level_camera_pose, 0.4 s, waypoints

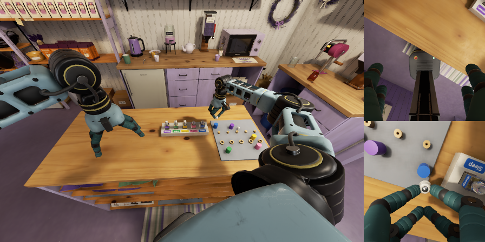R 212 532 559, 1 100 0, -93 1 -38, 10, tips 19 -12 130, 19 14 130, -19 5 131, -19 -7 131. L -200 324 225, 0 100 0, 84 0 54, 112, tips 19 66 131, 19 -66 131, -19 -66 131, -19 66 131. Head -33 47. Camera 636, 0 73 68, 100 0 0
R553633390501600500407501462010t500500500i500500500m500500500r500500500 L450581306500600500584500554112t500500500i500500500m500500500r500500500 E500500

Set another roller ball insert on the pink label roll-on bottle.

R525629384500600500407500462000t500504499i500494498m500492497r500508497 L450581306500600500584500555112
